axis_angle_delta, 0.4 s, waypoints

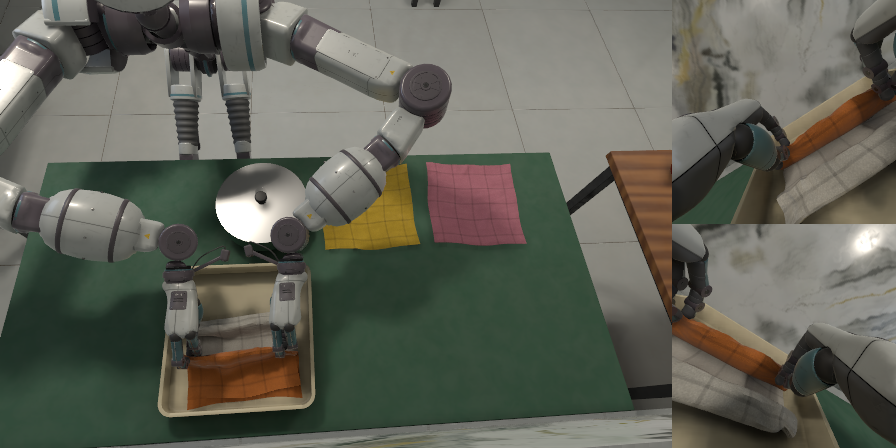R 860 50 847, 52 -1 -85, 85 -2 53, 0, tips 14 61 150, 28 57 153, 6 80 153. L 856 257 847, 53 -1 -85, -85 2 -53, 0, tips 24 -65 149, 30 -84 154, 6 -52 150. Base. Camera 1025 309 1850, -42 8 -90, 8 100 5

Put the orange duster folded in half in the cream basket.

right position: 0.8 0.0 -0.4; thumb: 1.0 2.2 -1.0; index: 0.0 -1.6 -0.8; middle: 0.0 -0.8 -0.3
left position: 1.0 0.0 -0.3; rotation: -0.97 0.24 0.02 0.7; thumb: 0.1 -1.5 -0.8; index: -0.1 1.7 -0.5; middle: 0.0 0.1 0.0
base: 0.0 0.0 0.0
